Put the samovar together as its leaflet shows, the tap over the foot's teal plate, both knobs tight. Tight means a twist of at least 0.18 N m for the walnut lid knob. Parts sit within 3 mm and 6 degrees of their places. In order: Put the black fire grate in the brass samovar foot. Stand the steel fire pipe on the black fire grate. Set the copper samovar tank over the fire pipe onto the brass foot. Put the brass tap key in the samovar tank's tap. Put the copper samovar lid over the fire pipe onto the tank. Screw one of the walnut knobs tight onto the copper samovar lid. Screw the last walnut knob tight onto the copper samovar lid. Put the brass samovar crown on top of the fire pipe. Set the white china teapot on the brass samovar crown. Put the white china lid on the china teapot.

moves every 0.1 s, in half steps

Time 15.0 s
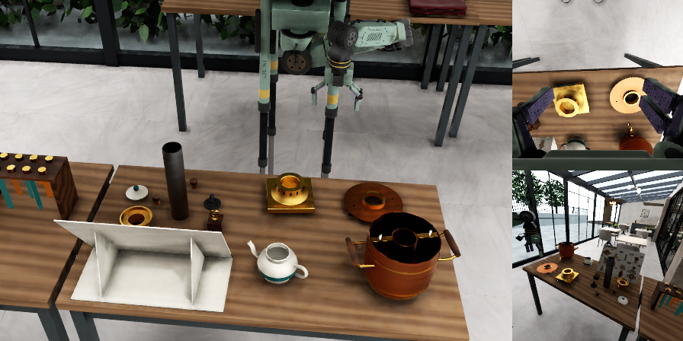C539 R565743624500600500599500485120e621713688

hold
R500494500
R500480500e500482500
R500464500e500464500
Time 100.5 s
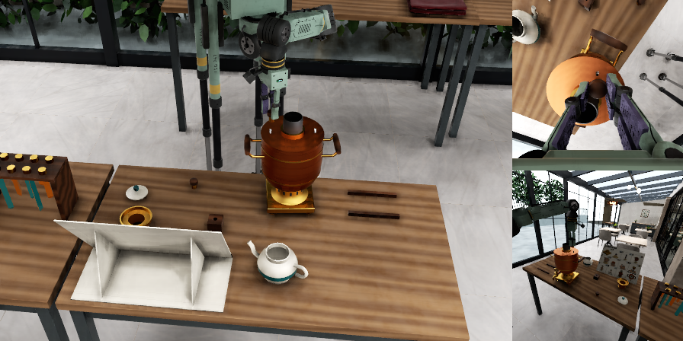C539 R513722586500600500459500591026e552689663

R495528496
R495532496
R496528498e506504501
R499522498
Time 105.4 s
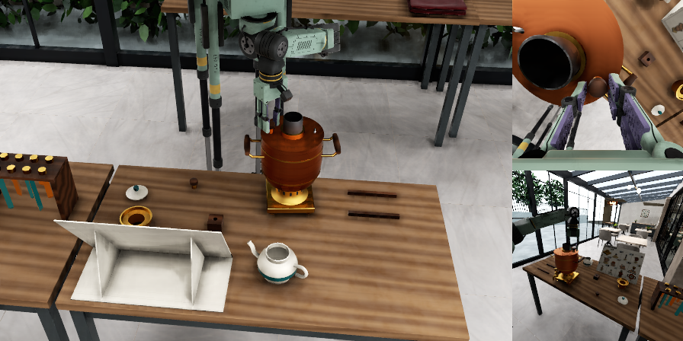C539 R512732586500600500426500432033e557701658

R493500498500380500500
R498498497500380500500e493476508
R499500496500380500500
R501500494500380500500e492476509
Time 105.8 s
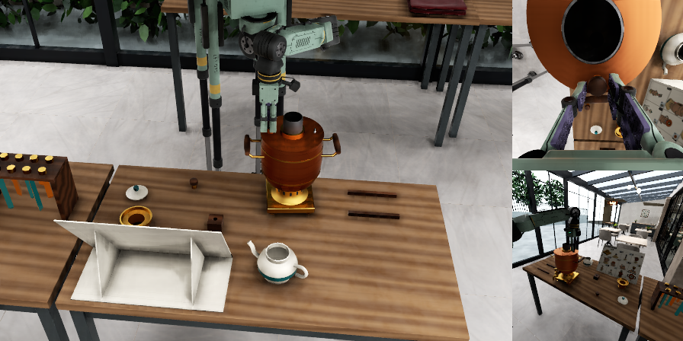C539 R511732585500600500506500400033e555696660

R502500496500380500500
R506500498500380500500e500496503
R507500500500380500500
R506502501500380500500e506506501
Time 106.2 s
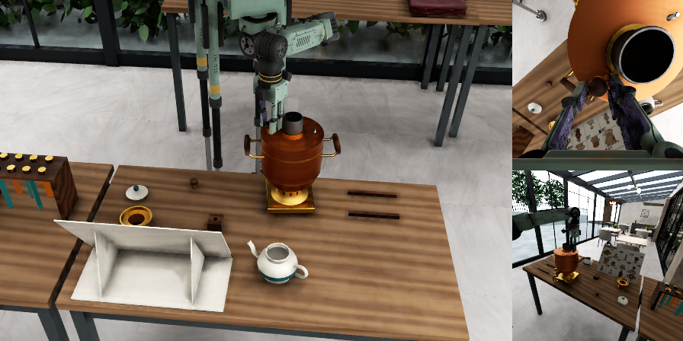C539 R512732585500600500581500442033e554694661

R502500503500380500500
R501500504500380500500e505502504
R499498506500382500500
R496500505500378500500e502500503
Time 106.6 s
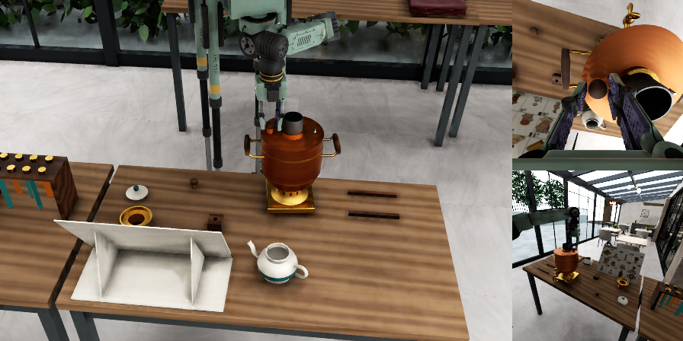C539 R512732586500600500597500525033e555694662

R495500504500378500500e502504499
R496500501500380500500
R496500498500380500500e496502495
R499500496500380500500
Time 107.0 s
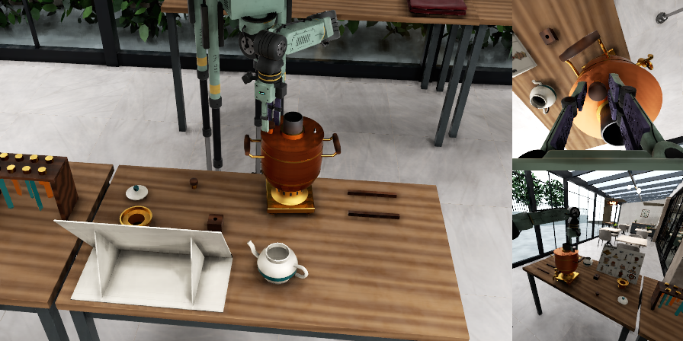C539 R512732586500600500550500587033e555694662

R504500495500382500500e499500498
R506500498500380500500
R506500501500388500500
R506500501500426500500
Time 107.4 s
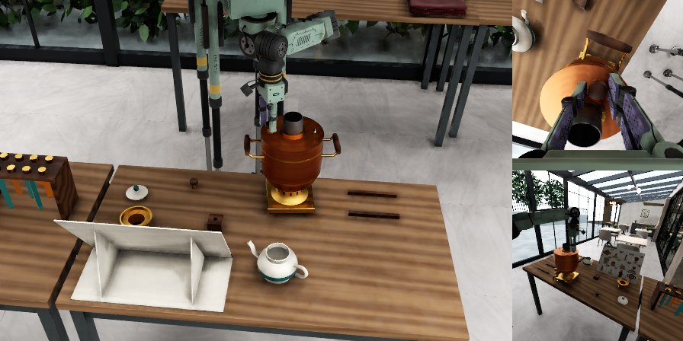C539 R512732585500600500466500594033e555693662

hold
hold
R499500498500500500500
hold
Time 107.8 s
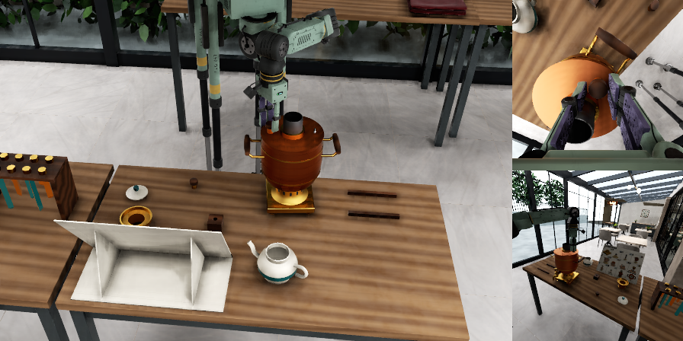C539 R513732585500600500446500584033e555692662

R500500500500500500485
R501500502500504500500
R500500500500512500500
R500500500500540500500
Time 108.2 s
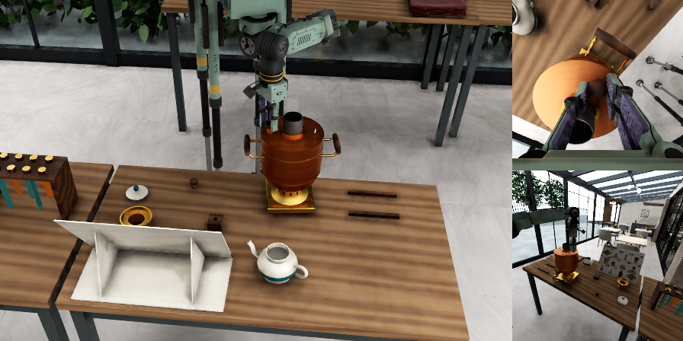C539 R513732585500600500449500586027e555693662

R500500500500572500500
R500500500500598500500
R500500500500612500500e506522491
R500500500500620500500
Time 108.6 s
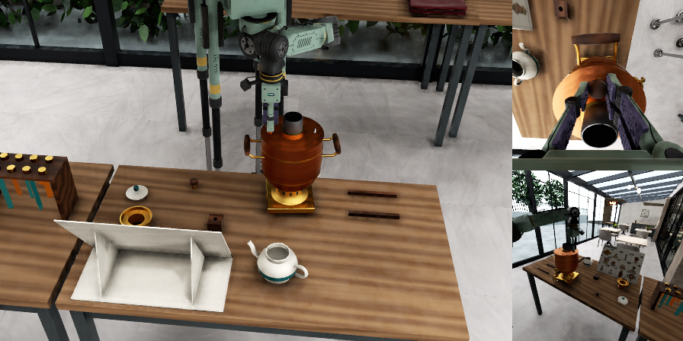C539 R512732585500600500503500600026e556697660

R500500500500620500500e503520490
R500500500500618500500
R500500500500620500500e501520492
R500500500500622500500
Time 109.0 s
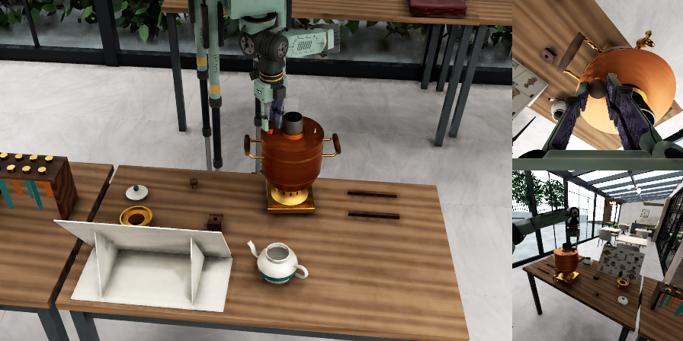C539 R512732585500600500578500562026e556702658

R500500500500622500500e501518492
R500502500500620500500e501510494
R500502500500620500500e500492503
R502502499500622500500
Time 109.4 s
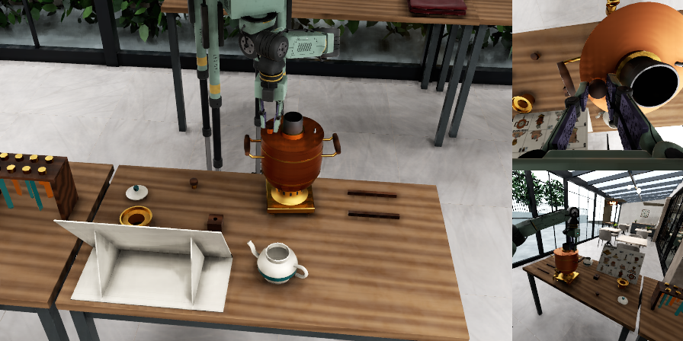C539 R512732585500600500594500467026e557704657

R502502499500622500500e500508497
R502502499500620500500e500494503
R502502499500620500500e501490504
R502502499500620500500
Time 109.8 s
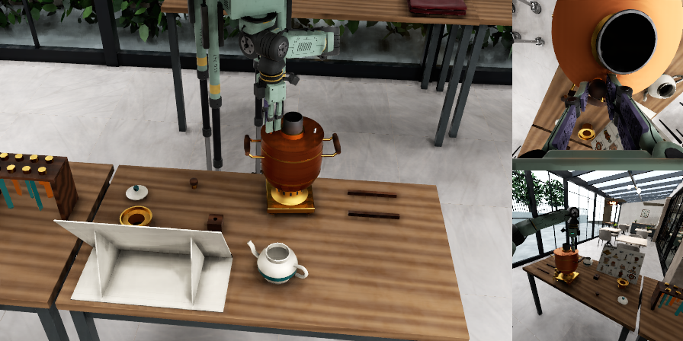C539 R512732585500600500544500410026e557703657

R502502499500620500500e500500500
R502502499500622500500e499492506
R500502500500620500500
R500502500500622500500e500508497
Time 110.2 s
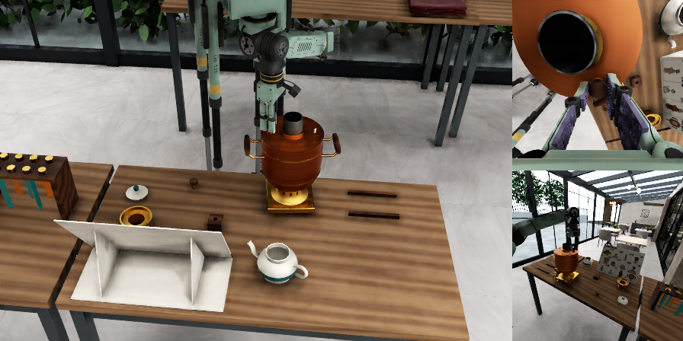C539 R512732585500600500448500414026e556704657

R500502500500622500500e501492504
R500502500500620500500e501492504
R502502499500622500500
R500502500500620500500e501518492
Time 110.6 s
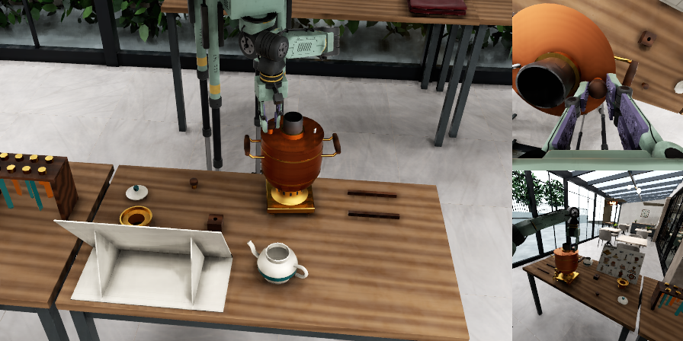C539 R512732585500600500401500486026e556704657

R500502500500614500500
R500502500500570500500
hold
R500502500500504500500
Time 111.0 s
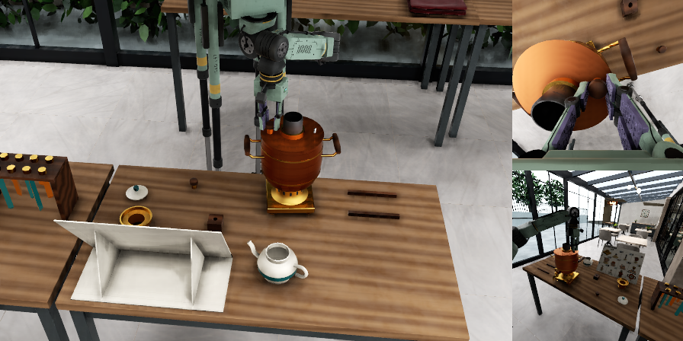C539 R512732585500600500408500540026e556707655

hold
hold
R500502500500492500515
R499502498500480500507
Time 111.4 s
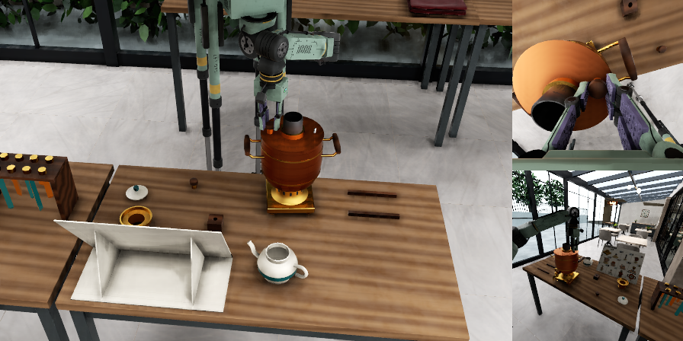C539 R512732585500600500408500538026e556707655

R500502500500456500500e501492504
R500500500500430500500
R500498503500406500500e503482510
R498498504500388500500
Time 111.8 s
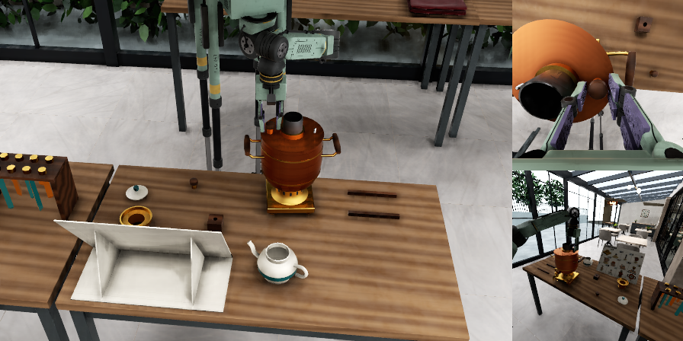C539 R512732585500600500400500491033e557705656

R498498504500382500500e501480512
R495500504500380500500
R496500501500380500500e497476510
R495500496500380500500
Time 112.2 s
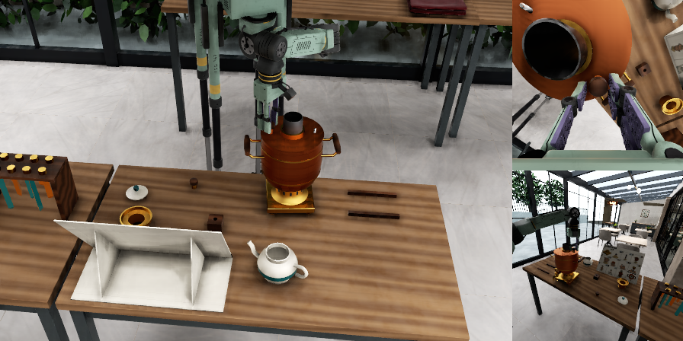C539 R512732586500600500435500424033e556701659

R496500495500380500500e492478506
R498500494500380500500
R501500494500380500500e493474510
R502500496500380500500
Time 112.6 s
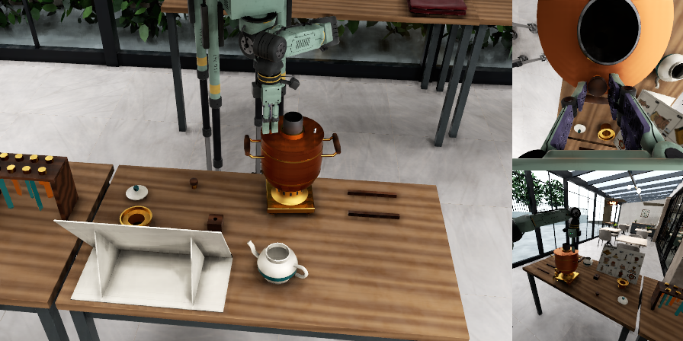C539 R511732585500600500518500402033e555696660

R504498499500382500500
R506500501500378500500e502496506
R506500501499378498500e504504502
R505500504500380500500
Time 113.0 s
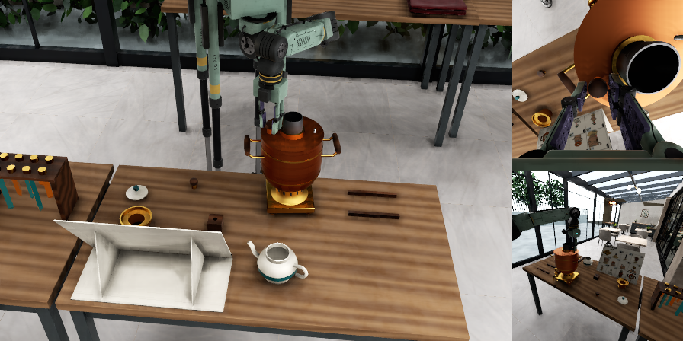C539 R512732585500600500592500461033e555694661

R502500506500380500500
R499500506500380500500e504506499
R495500504500380500500
R496502501500380500500e502504499
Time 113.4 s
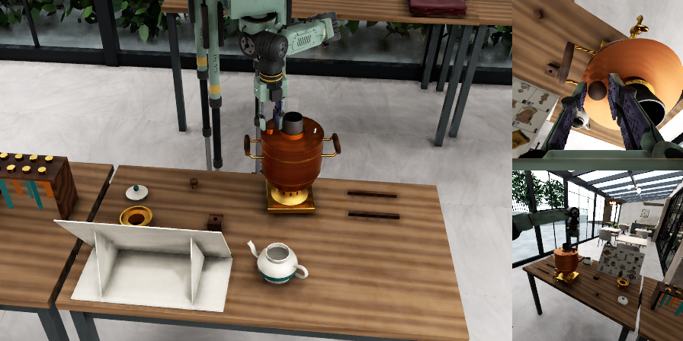C539 R512732586500600500588500547033e555694662

R496500501500380500500
R494500499500382500500e498502497
R499498496500382500500
R504500495500378500500
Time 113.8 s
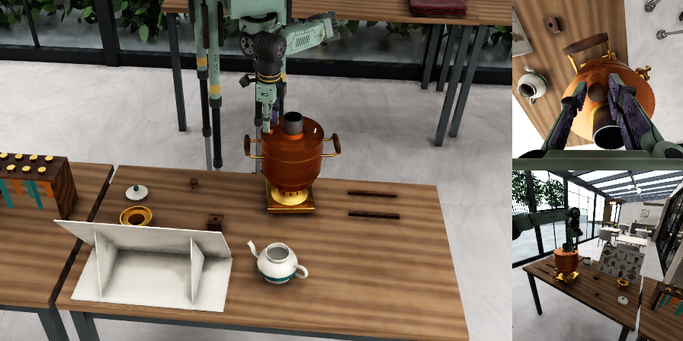C539 R511732586500600500530500595033e555694661

R506500498500380500500e501494504
R506500501500386500500e504504502
R506500501500430500500
hold
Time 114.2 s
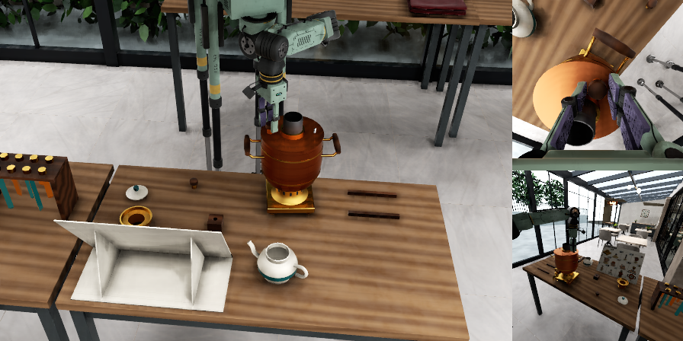C539 R512732585500600500450500587033e555694662

R500500500500496500500
hold
hold
R500500500500504500485
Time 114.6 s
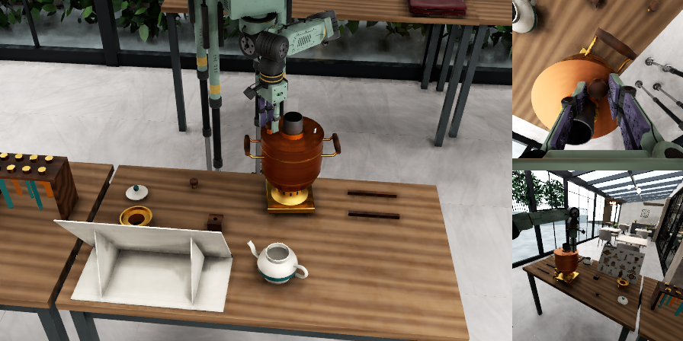C539 R513732585500600500446500584033e555693662

R500500500500512500500
R500500500500540500500
R500500500500572500500
R500500500500598500500e506520491
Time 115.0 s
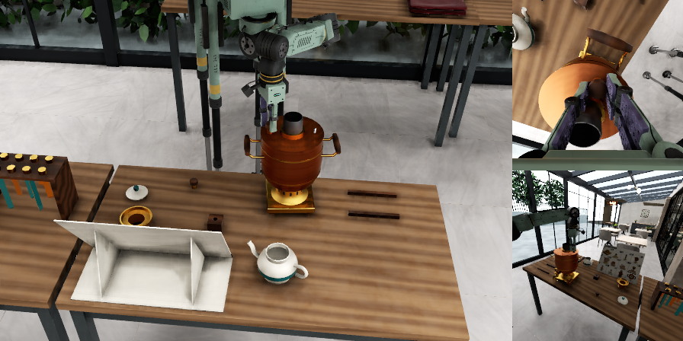C539 R513732585500600500472500596026e556696661

R500500500500614500500
R500500500500620500500e504520492
R500500500500622500500
R500500500500618500490e501518492
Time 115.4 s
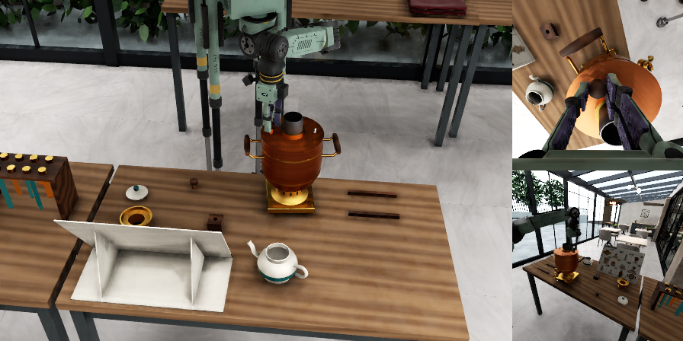C539 R513732585500600500554500584026e556700659

R501500502500622500500
R501500502500620500500
R500500500500620500500e501518492
R500500500500620500500e500494503
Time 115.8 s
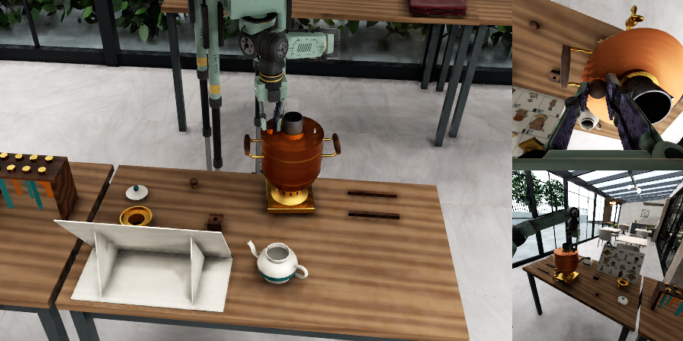C539 R512732585500600500599500511026e557705657

R500500500500622500500e501492504
R503500500500618500500
R502500499500620500500e500506497
R502500499500622500500e498490504
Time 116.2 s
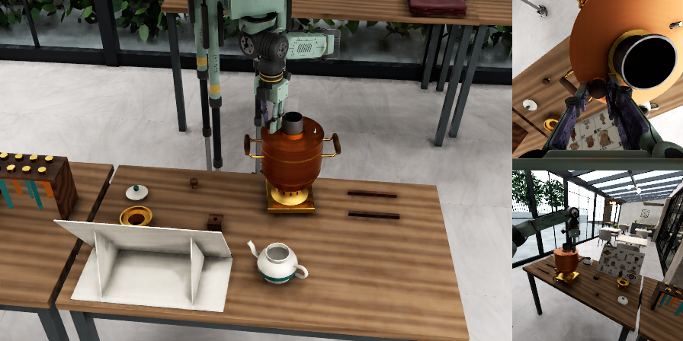C539 R512732585500600500571500430026e557705657

R503500500500622500500e500494503
R503500500500620500500
R502502499502620499500e498496501
R500502500502620499500e498488504
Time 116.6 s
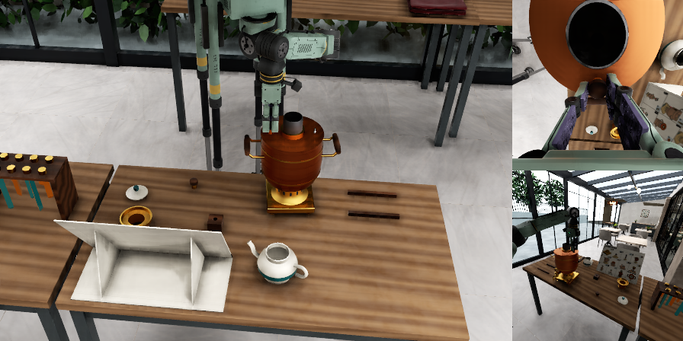C539 R512732585500600500490500400026e557704657

R503500500500622500500
R503500500500622500500e502504499
R502500499500620500500e499488506
R503500500500618500500
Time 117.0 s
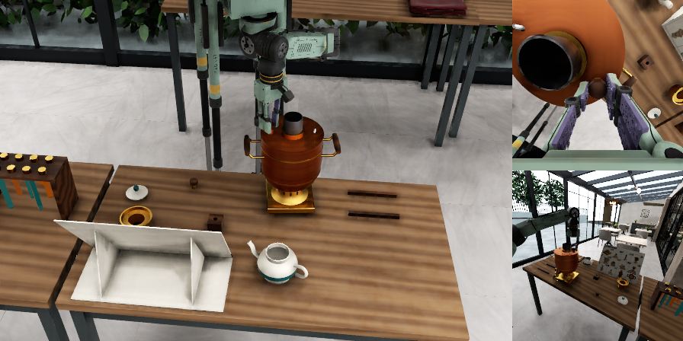C539 R512732585500600500416500445026e557704657

R503500500500620500500e502514496
R500502500500622500500e501514494
R500502500500612500500
R502500499500570500500
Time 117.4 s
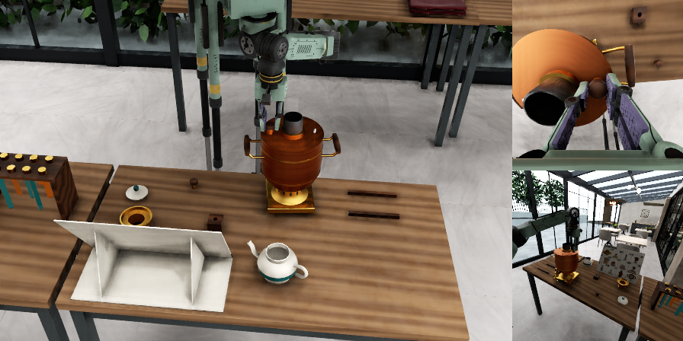C539 R512732585500600500404500529026e557707656

R500500500500526500500
R501500502500504500500
hold
R500500500500498500514
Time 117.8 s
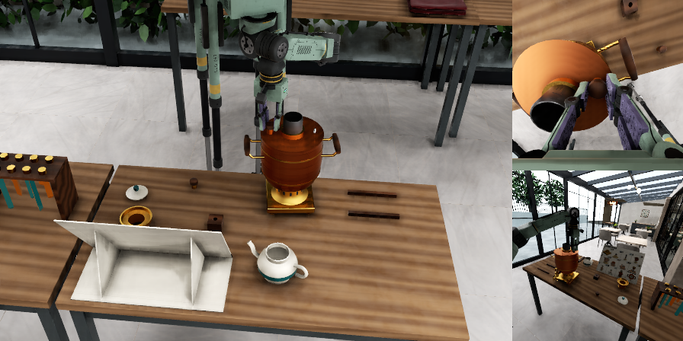C539 R512732585500600500408500540026e557707655

R502500499500492500507
R500500497500482500500
R499500498500458500500e499488506
R498500501500432500500
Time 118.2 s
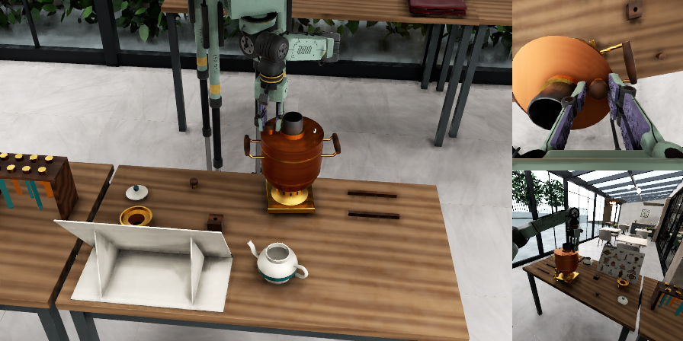C539 R513732585500600500405500530033e556707656

R501500504500406500500e504486509
R499500506500388500500
R496500505500382500500e501480512
R494500502500380500500
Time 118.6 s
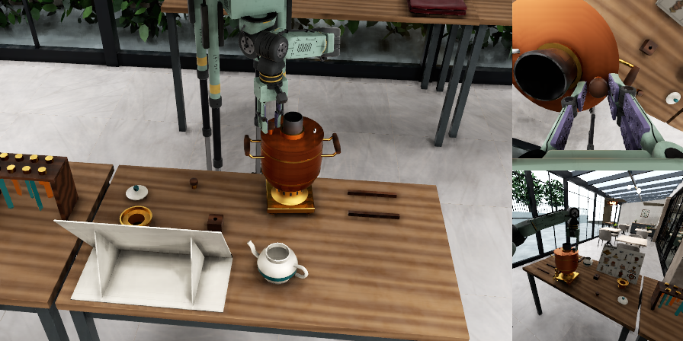C539 R512732586500600500413500450033e557703658

R494498499500380500500e496478508
R495500496500378500500
R496500495500376500500e494476509
R498502494500378500500
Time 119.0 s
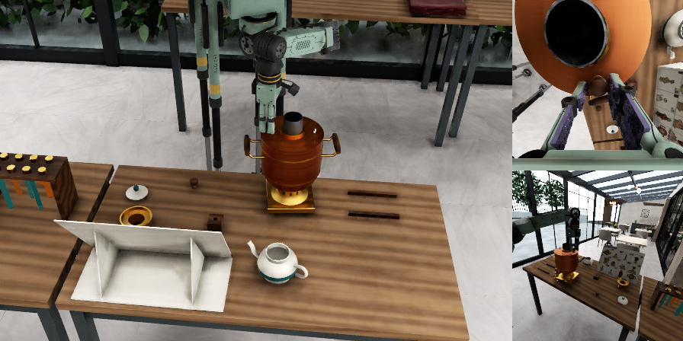C539 R511732586500600500483500401033e556699659

R501498494499378498500e493474510
R502500496500378500500
R506498498500378500500
R507500500500382500500
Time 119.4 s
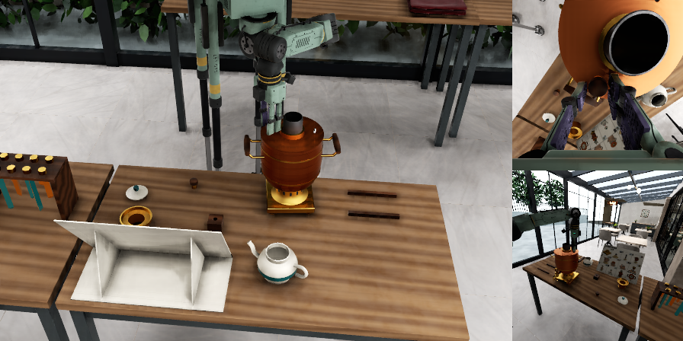C539 R511732585500600500559500419033e555695660

R504500502498382501500
R504500505500378500500e506504505
R502500506500380500500
R499502506500380500500e504502502
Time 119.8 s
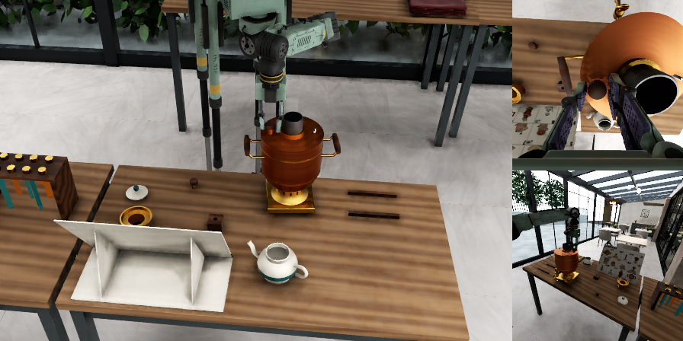C539 R512732585500600500600500505033e555694662

R498500504500380500500
R497500502500380500500e502504499
R494500499500378500500e499506496
R493500498500380500500
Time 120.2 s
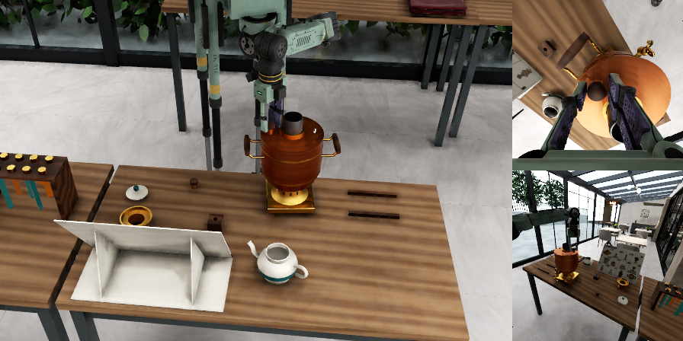C539 R512732586500600500560500580033e556694662

R498500497500378500500e498502497
R503498498500378500500
R508500497500378500500
R507500500500388500500e497478512
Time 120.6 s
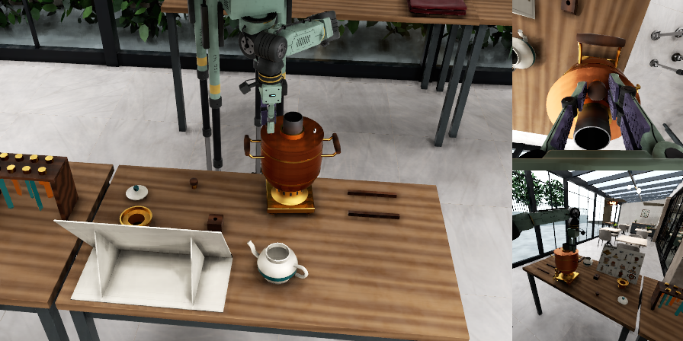C539 R512732585500600500476500597033e555693662

R506500501500428500500
R502500499500474500500
hold
R498500501
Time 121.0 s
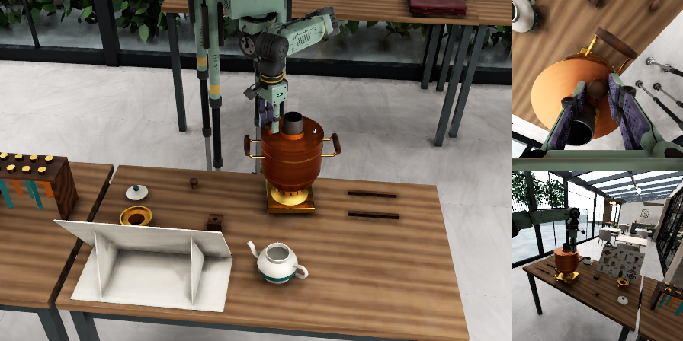C539 R513732585500600500446500584033e554691663

R498498501500502500485
R500498500500504500500
R500500500500512500500
R500502500500540500500
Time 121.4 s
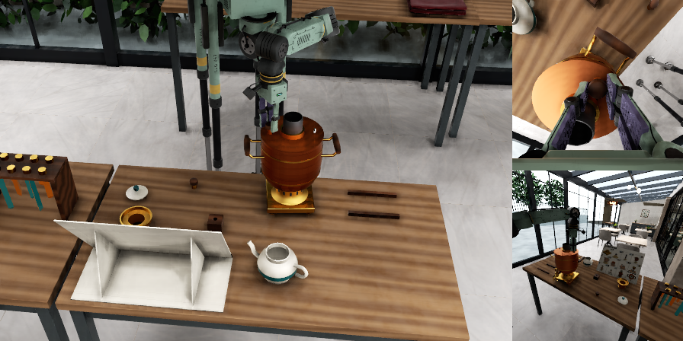C539 R513732585500600500449500586027e554691663

R500502500500572500500e505516494
R500502500500598500500
R500502500500614500500e508522494
R500502500500620500500
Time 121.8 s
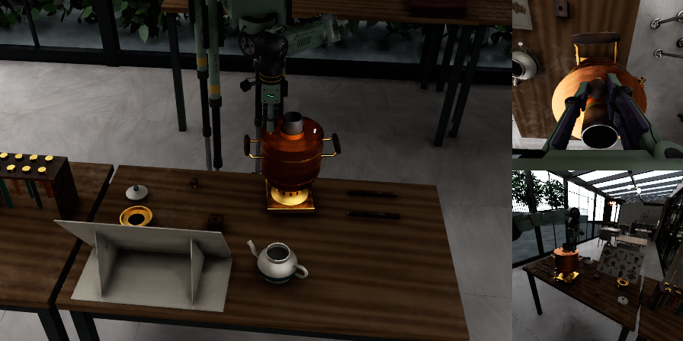C539 R513732585500600500502500600026e555695661

R500502500500618500500e506524491
R501502502500618500500
R501502502500622500500e506522491
R500502500500620500500
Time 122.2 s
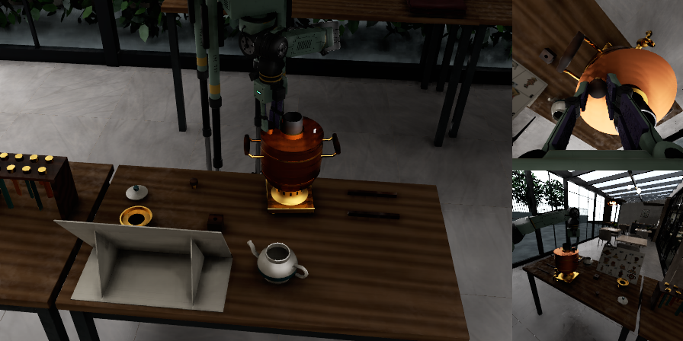C539 R512732585500600500585500553026e556701659

R502502499500622500500e501518492
R502502499500620500500
R503502500500622500500e501518492
R503502500500620500500e501496502
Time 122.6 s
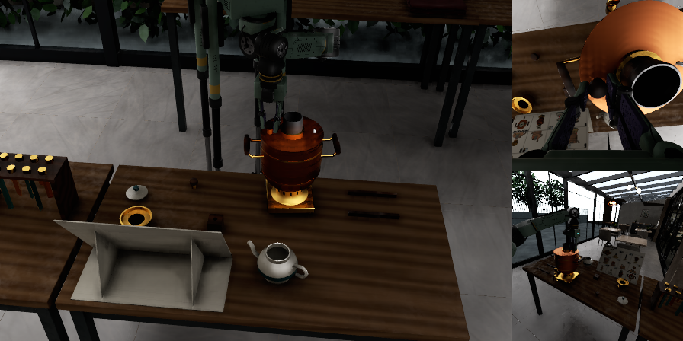C539 R512732585500600500594500466026e557705657

R503502500502618499500e500492503
R504502499502620499500
R503502498500622500500e500500500
R503502498500620500500e500488507
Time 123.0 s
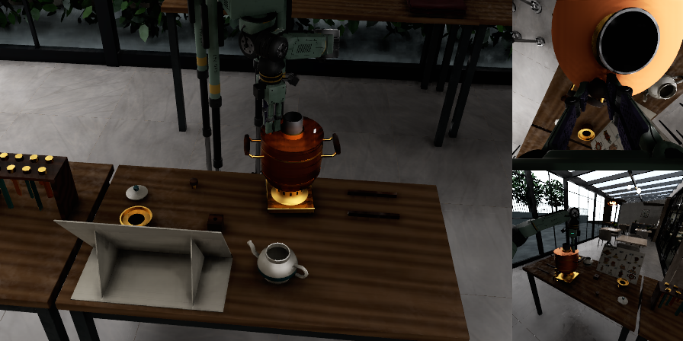C539 R512732585500600500534500406026e557704657

R504502499500620500500
R504502499499622498500e502510496
R503502500499620498500e501492504
R503502500499620498500e502492506
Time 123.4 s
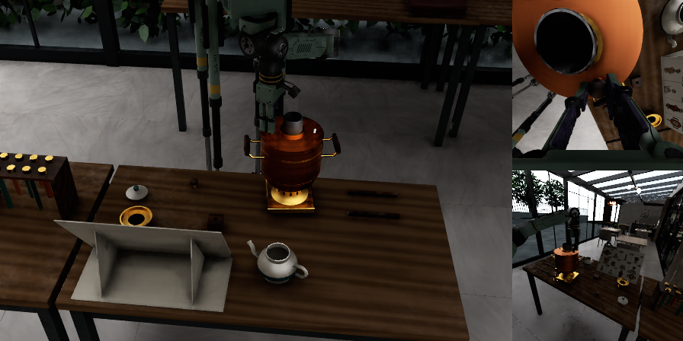C539 R512732585500600500458500409026e556704657

R503502500500620500500
R504502499500620500500e503502500
R503502500500620500500e502490506
R503502500500620500500
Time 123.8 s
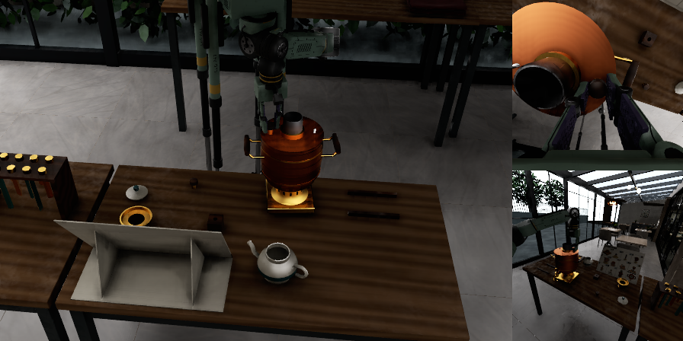C539 R512732585500600500401500486026e557704657

R502502499500612500500e501512494
R502502499500572500500
R502502499500528500500
hold
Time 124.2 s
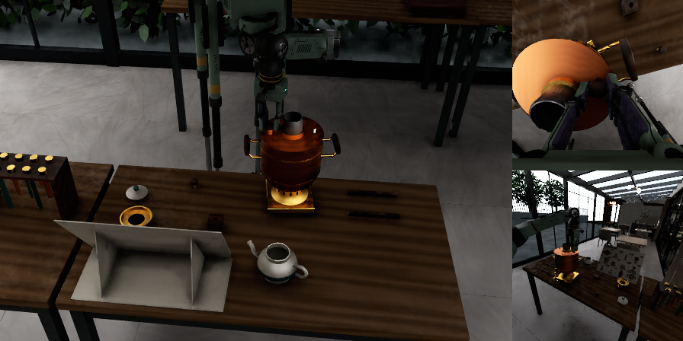C539 R512732585500600500408500539026e557706656

hold
R502502499500492500514
R500502497500482500507
R500502497500456500500
